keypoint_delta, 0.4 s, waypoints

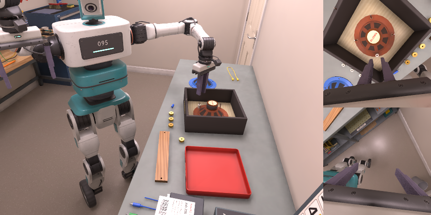R -441 356 700, 0 100 0, -82 0 -57, 128. L 220 594 1052, 0 100 1, -75 0 -66, 26. Base. Camera 717, 1 55 83, 100 -2 0

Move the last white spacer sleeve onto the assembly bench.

R500500500 L501583501500499498499499498 B500500500
